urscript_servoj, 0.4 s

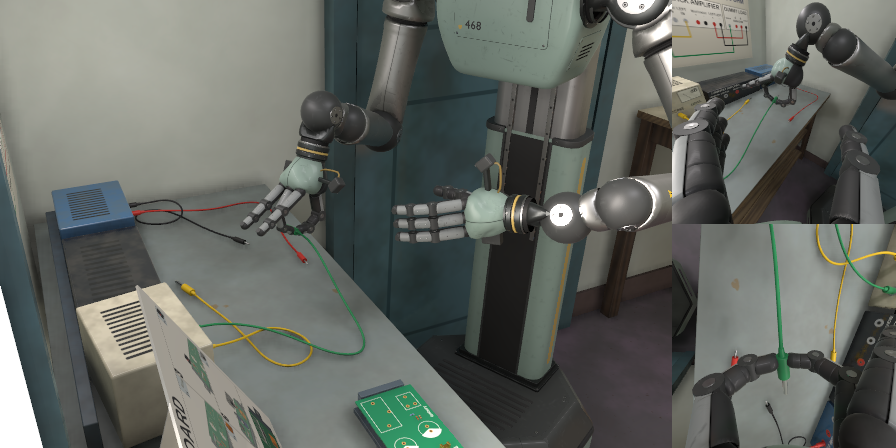R joints 5 8 -19 116 22 -97 3, 532 -171 100, 38 2 -93, 92 -8 38, 6, tips 0 -15 128, 23 103 129, 0 10 129, -23 101 130. L joints 7 37 -12 107 -63 19 119, 462 66 208, 15 -97 -17, -99 -15 0, 126, tips 0 76 145, 23 -74 147, 0 -74 147, -23 -74 147. Torso joints 754. Base. Camera 1330 614 691, -68 -58 -45, -65 76 0
servoj([0.0825, 0.1364, -0.3309, 2.0206, 0.3853, -1.6857, 0.0584]) # right
rq_move(242) # right
set_thumb([0.000, -0.015, 0.128]) # right
set_index([0.023, 0.103, 0.129]) # right
set_middle([0.000, 0.010, 0.129]) # right
set_ring([-0.023, 0.101, 0.130]) # right
servoj([0.1220, 0.6400, -0.2111, 1.8689, -1.1059, 0.3262, 2.0688]) # left
rq_move(0) # left
set_thumb([0.000, 0.076, 0.145]) # left
set_index([0.023, -0.074, 0.147]) # left
set_middle([0.000, -0.074, 0.147]) # left
set_ring([-0.023, -0.074, 0.147]) # left
set_torso([0.754])
set_base([0.000, 0.000, 0.0000])

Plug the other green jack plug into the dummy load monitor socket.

servoj([-0.0123, 0.0427, -0.0231, 2.1260, 0.2023, -1.5831, -0.4787]) # right
rq_move(255) # right
set_thumb([0.000, 0.001, 0.117]) # right
set_middle([0.000, -0.014, 0.112]) # right
set_ring([-0.023, 0.103, 0.128]) # right
servoj([0.1241, 0.6392, -0.2125, 1.8668, -1.1061, 0.3251, 2.0687]) # left
